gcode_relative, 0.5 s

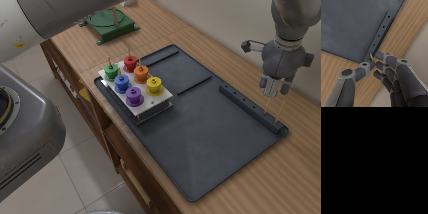R 669 -278 153, 19 2 -98, 97 16 20, 2, tips 0 -12 176, 30 9 177, 0 13 179, -30 8 177. Camera 50 -412 690, 50 47 -73, 63 -77 -6

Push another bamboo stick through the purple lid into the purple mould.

G91 G1 X-50.1 Y83.1 Z39.3 A0.3 B-0.3 C-0.1 S0.0
